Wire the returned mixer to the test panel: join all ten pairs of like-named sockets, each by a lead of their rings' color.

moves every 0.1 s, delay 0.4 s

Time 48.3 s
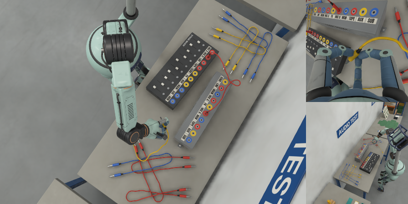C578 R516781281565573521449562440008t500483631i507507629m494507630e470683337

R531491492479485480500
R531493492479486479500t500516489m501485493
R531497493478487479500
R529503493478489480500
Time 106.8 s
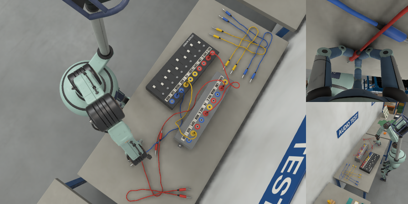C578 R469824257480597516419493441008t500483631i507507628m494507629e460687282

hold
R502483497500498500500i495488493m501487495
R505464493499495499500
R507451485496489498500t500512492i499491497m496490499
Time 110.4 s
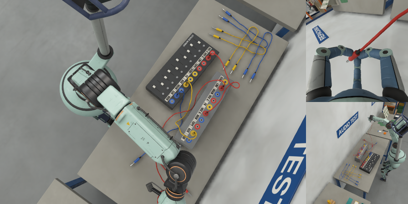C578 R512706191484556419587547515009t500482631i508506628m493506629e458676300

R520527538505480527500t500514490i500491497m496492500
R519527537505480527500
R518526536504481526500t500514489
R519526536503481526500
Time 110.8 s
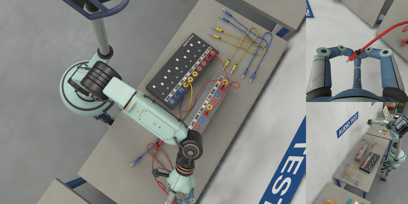C578 R520718207483556419552575541009t500482631i508506629m492506629e459674306

R519525536503481526500
R519526537502480527500
R519527537501480527500
R519526537501480527500
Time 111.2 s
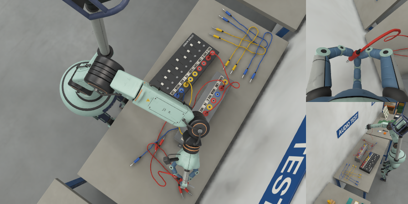C578 R529729224485554417504584554009t500482631i508506629m492506630e462674311

R520526537500480527500t500515489i499490496m497491499
R520526537499480526500
R519526537498480526500t500516488i497489494m499490497
R518526537497480527500t500517487i496488493m501489496
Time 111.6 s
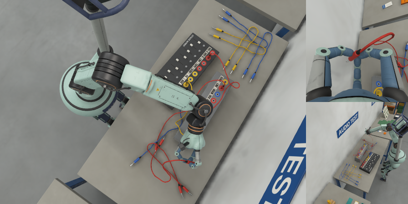C578 R537740240489550414455574549009t500482630i508506629m492506630e466676315

R518527537497480527500i495488492
R519531539496480526500t500516488
R518535537495482525500i496488493
R514542530496485520500t500515489i498489495m498489498
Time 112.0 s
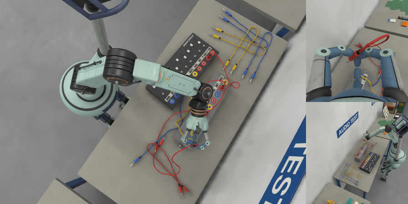C578 R545751256496545411417548528009t500482630i508506629m492506629e473680320

R509547521497489514500t500514490i500490497m497491499
R504544512498494508500t500512492i501491498m496492500
R501535505500498503500t500513490
R500519501t500514489
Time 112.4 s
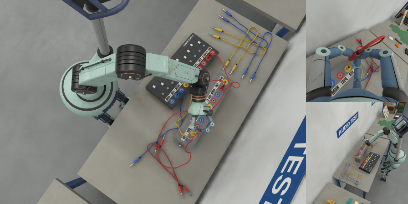C578 R553765273506538408401511498009t500482630i507506628m492506629e482686327

R499506500
hold
hold
hold
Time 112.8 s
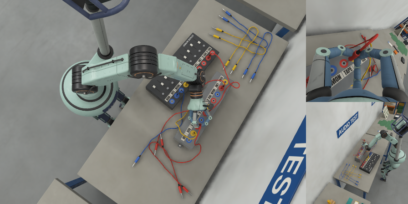C578 R556783279510536407401497488009t500482631i508506629m492506630e492696330

hold
R500500500
R501502499498500501500
R502504499496500501500
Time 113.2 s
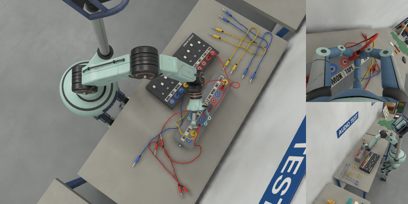C578 R556785279510537408401497488009t500482630i508506629m492506630e492696330

R502505499497500501500
R500505500t500514490i500491496
R499505500499500500500
R500506500
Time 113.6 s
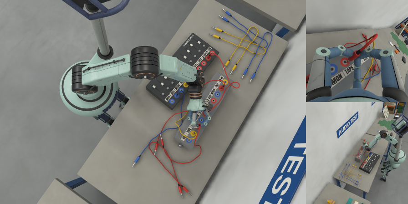C578 R556785279510536407401496488009t500482630i508506629m492506630e493697330

R500506500
R500506500i499490496m497491499
Rt500516489i497488494m499490498
Rt500517487i495487492m501489496
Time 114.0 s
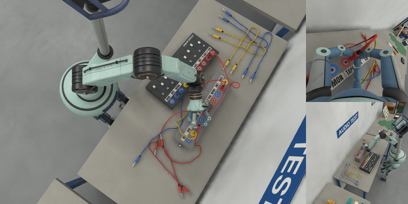C578 R556787279510533406401495488009t500482630i508506629m492506630e495699331

Rt500516488
Rt500515489i497488494m499490497
R500500499502500500500t500517487i499489495m498491498
R500501499510500501500t500519486i497488494m500490497
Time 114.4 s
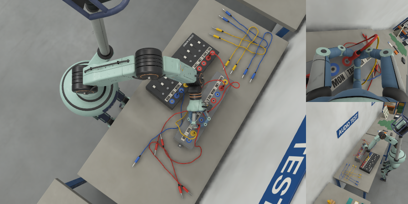C578 R556789279510533406401495488009t500482630i508507629m492506630e496701331

R500502500518500502500t500519485i497488493
R500503500522500502500m500489496
R500506501523500502500t500518486i497487493
R501511500521499502500i496487493m501488495
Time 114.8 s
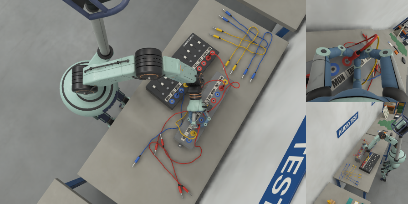C578 R556789279510534407401496488009t500482630i507506628m492506629e496700330

R501516500516499501500t500519485i494486491m504486492
R501517500509500501500t500520483i492485489m506484490
R501518498i491485489m506484490
R501513499t500520485
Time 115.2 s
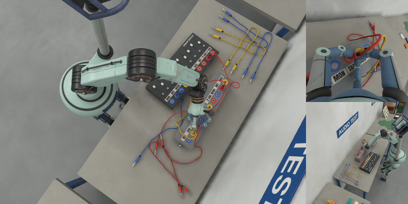C578 R556791279508560421401496487008t500483630i507506627m492506630e489693326

Rt500518490i484490485m515488483
hold
hold
R498506499t500513492i487492489m511490488
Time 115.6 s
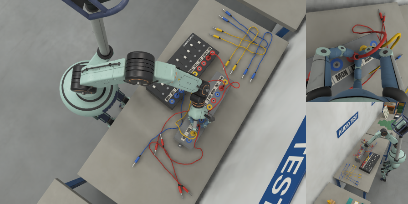C578 R557796279507572431401497486007t500483629i508505627m495507628e489692323

R497502499t500504498i495497497m504496497
R497501499t500499500i501500500m499501500
R498499500t500497500i502501500m497502500
R498490504t500496499i504502500m495502499
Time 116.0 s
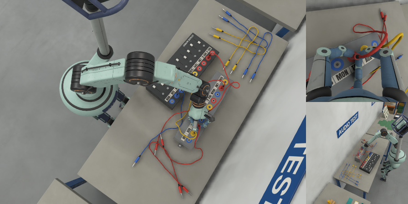C578 R557796279507573432401497486007t500484629i508505627m496508628e489693323

R499477508t500494501i509504503m487504502
R499461508t500494502i511505504m489503504
R499451504500500500500t500499503i508504504m491502504
R500451498i503502502
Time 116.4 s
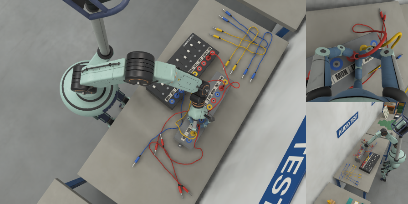C578 R557796279507572431401497486011t500481630i509506628m495508628e488692323

R501458494
R501469493
R501479494m499500501
R500489497
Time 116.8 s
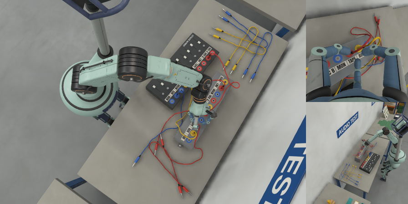C578 R556780282507572431401497486029t500475632i519511631m483511631e481685325

R500497499
hold
hold
Ri500500501 B500502500
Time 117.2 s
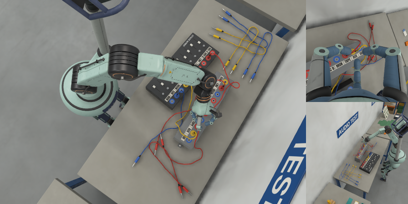C578 R557766279507572431401497486030t500477633i520512632m481512632e475680324

B499507500
B498514500
B498521500
B497527500
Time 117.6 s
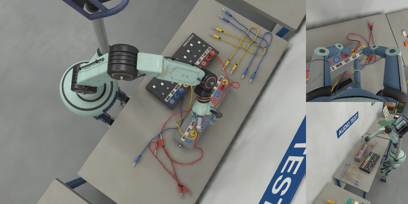C578 R557765279507572431401497486030t500477633i520512632m480512633e475680324

B496531499
B496532499
B496533500
B496531500
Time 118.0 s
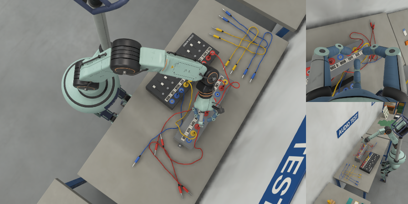C578 R560765285507572431401497486030t500477633i520512633m480512633e477680329

B497528500
B497523500
B498518500
B499510500
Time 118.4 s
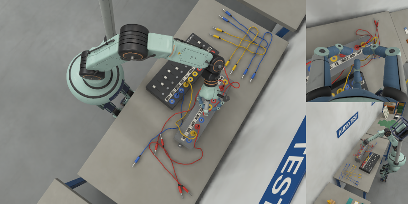C578 R566765298507572431401497486030t500477633i520512633m480512633e483680342

hold
hold
hold
hold
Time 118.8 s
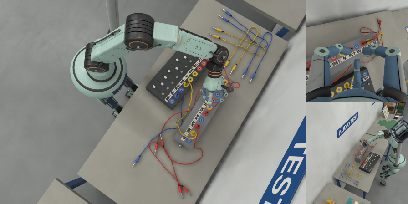C578 R570765307507572431401497487030t500477633i520512633m480512633e488680351

hold
R499484498500502499500
R496470494501505496500
R486470486504513491500
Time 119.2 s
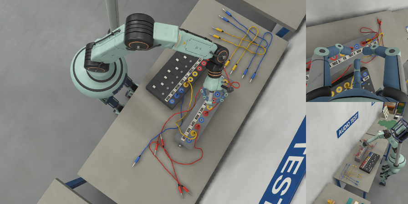C578 R570765306507572431401497486030t500477633i520512633m480512633e488680352

R476480477506522486500
R471494473507527483500
R469506474507529483500
R470513476507529485500
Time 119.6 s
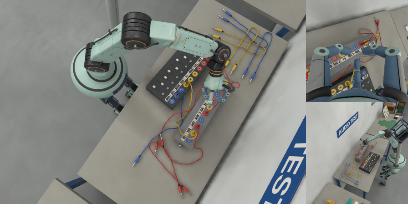C578 R569757305506573431400501492030t500477633i520512633m480512633e486678352

R471515476506529485500
R470516476505529485500
R470516477504529485500
R471515478504530486500
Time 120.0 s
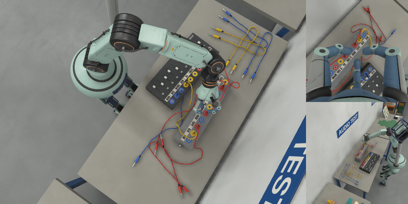C578 R556756294498579439409524533030t500477633i520512633m480512633e478674347

R471515478504531487500
R472516478503530487500
R472515479502530487500
R472515479502531488500
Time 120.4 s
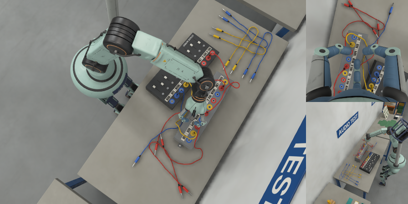C578 R543763284492585447439538570030t500477633i520512633m480512633e474673343

R472515479501531488500
R473516480501531489500
R474516480501531489500
R474516480500531489500
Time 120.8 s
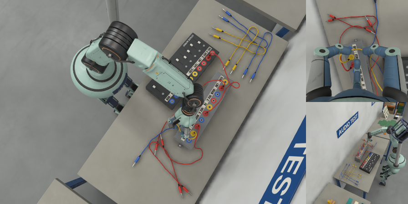C578 R530770274487589457486542590030t500477633i520512633m480512633e471673339

R474516480500531490500
R474516480500531490500
R474516480499531490500
R473515480499532491500
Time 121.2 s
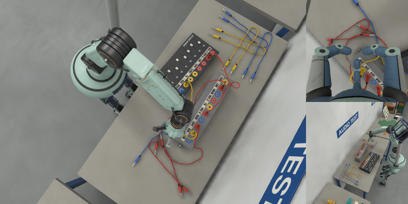C578 R518777265484592465536538585030t500477633i520512633m480512633e470673334

R473515480499532491500
R473515480498532491500
R473516481498532492500
R474515481498531492500
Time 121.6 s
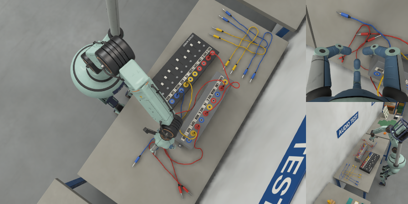C578 R507784257484595473576530557030t500477633i520512633m480512633e469675328

R473516480498532492500
R472517480497532492500
R472519481497531492500
R474522483497529493500
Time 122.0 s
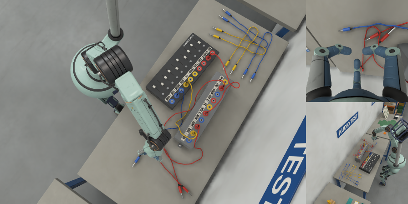C578 R495791248484596478597519513030t500477633i520512633m480512633e467678321

R477524486498525494500
R483524490498518496500
R490521495499510498500
R497513499
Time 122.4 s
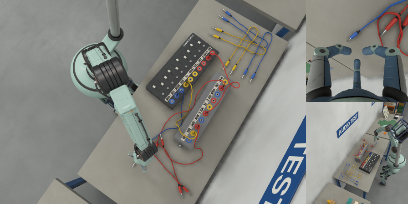C578 R483799240487597482594506466030t500477633i520512633m480512633e465681313

hold
hold
R500500500500500499500
hold
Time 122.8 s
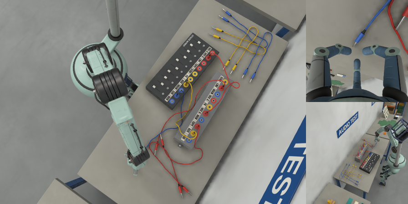C578 R477809236488598483583501445030t500477633i520512633m480512633e464686305

hold
R503505503499501501500
R505512506
R505519506500501500500
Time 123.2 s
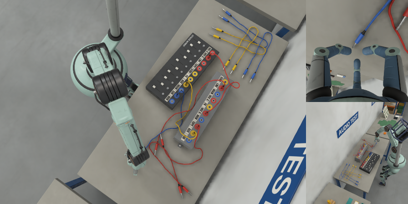C578 R477809236489598483583500445030t500477633i520512633m480512633e464686305

R504522504500502500500
R502522503
R502519501
R501515501
